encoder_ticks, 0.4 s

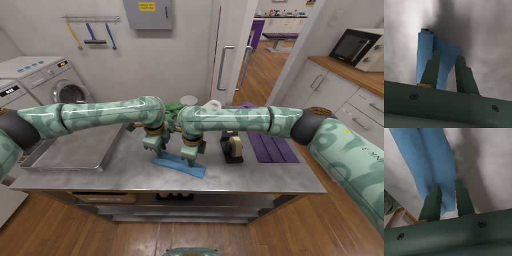R joints 89 13 -93 97 114 -104 44, 432 -2 27, -3 0 -100, 96 -29 -3, 22. L joints 91 33 -94 103 114 -101 -4, 470 126 38, -1 0 -100, 96 -28 -1, 24. Torso joints 299. Base. Head 0 45. Camera 163 0 477, 71 0 -71, 0 -100 0
3057,2198,987,3149,3342,866,2548,22,3088,2422,983,3222,3344,895,2006,24,299,0,0,2048,2048,2560

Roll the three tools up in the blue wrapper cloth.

3063,2206,983,3166,3331,871,2576,22,3074,2391,983,3197,3332,898,1980,24,299,0,0,2048,2047,2560
